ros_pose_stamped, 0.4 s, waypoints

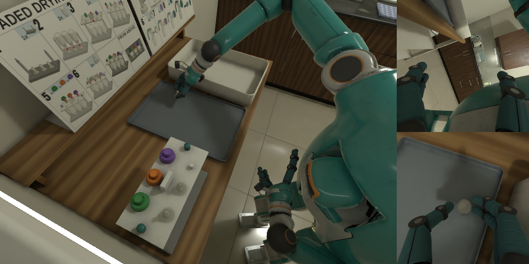R 485 -505 39, 53 -5 -85, -9 -100 0, 33, tips 0 -26 145, 12 24 146, -12 25 146. L 159 -140 45, -31 -94 -12, -40 1 92, 126, tips 0 75 145, 12 -74 147, -12 -74 147. Base. Camera 472 116 630, -8 -56 -82, -100 8 4
right_pose: {position: {x: 0.4845, y: -0.5046, z: 0.0386}, orientation: {x: 0.960, y: -0.041, z: 0.276, w: 0.013}}
right_gripper: {position: 0.0330}
right_thumb: {thumb_x: 0.0000, thumb_y: -0.0256, thumb_z: 0.1455}
right_index: {index_x: 0.0115, index_y: 0.0244, index_z: 0.1463}
right_middle: {middle_x: -0.0115, middle_y: 0.0246, middle_z: 0.1464}
left_pose: {position: {x: 0.1590, y: -0.1399, z: 0.0450}, orientation: {x: 0.703, y: -0.259, z: 0.024, w: 0.662}}
left_gripper: {position: 0.1261}
left_thumb: {thumb_x: 0.0000, thumb_y: 0.0751, thumb_z: 0.1454}
left_index: {index_x: 0.0115, index_y: -0.0741, index_z: 0.1465}
left_middle: {middle_x: -0.0115, middle_y: -0.0741, middle_z: 0.1465}
base: {forward: 0.0000, left: 0.0000, turn_left: 0.000}

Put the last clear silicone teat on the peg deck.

right_pose: {position: {x: 0.4842, y: -0.5041, z: 0.0267}, orientation: {x: 0.961, y: -0.041, z: 0.275, w: 0.013}}
right_gripper: {position: 0.0279}
right_thumb: {thumb_x: 0.0000, thumb_y: -0.0226, thumb_z: 0.1450}
right_index: {index_x: 0.0115, index_y: 0.0233, index_z: 0.1463}
right_middle: {middle_x: -0.0115, middle_y: 0.0235, middle_z: 0.1464}
left_pose: {position: {x: 0.1589, y: -0.1398, z: 0.0451}, orientation: {x: 0.703, y: -0.259, z: 0.024, w: 0.662}}
